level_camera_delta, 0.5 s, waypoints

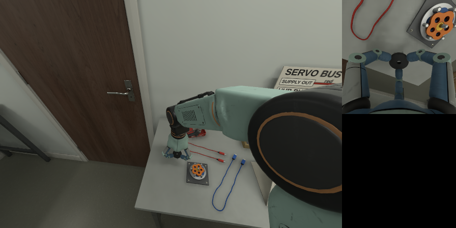R 29 554 342, 0 100 0, -12 0 -99, 37, tips 0 -27 132, 23 13 132, -23 13 132. Base. Camera 625, 0 66 75, 100 0 0

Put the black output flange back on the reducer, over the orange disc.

R573485457499496500485t500504498i494496497m507497496
